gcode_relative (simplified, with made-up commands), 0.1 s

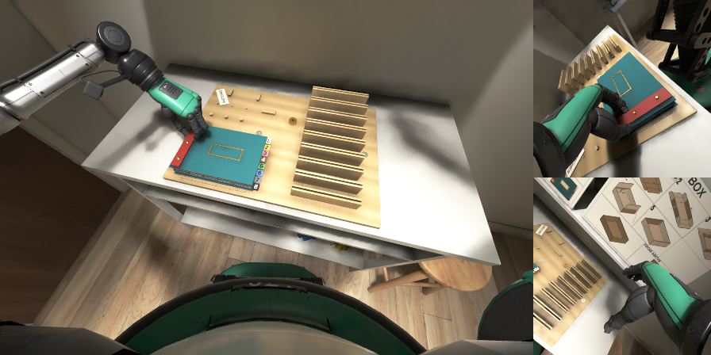R 412 -268 413, 0 0 -100, 100 0 0, 96, tips 15 -12 123, 21 106 124, 4 106 125, -13 107 122, -28 104 102. L 478 209 61, -2 1 -100, 27 96 0, 19, tips 14 -26 125, 23 -60 125, 6 -59 125, -11 -43 56, -22 -42 51. Base. Head 1 52. Camera 131 2 446, 49 1 -87, 2 -100 0

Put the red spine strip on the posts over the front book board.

T2 G91 G1 X0.0 Y0.9 Z-2.0 A0.0 B0.0 C0.0 S4.1
